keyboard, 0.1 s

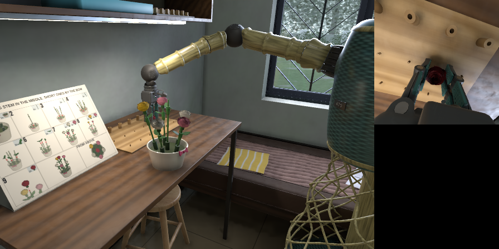R -175 455 1340, 1 100 0, 48 0 88, 36. Camera 493, 1 34 94, 100 -2 0

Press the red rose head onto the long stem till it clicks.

> r9 x35
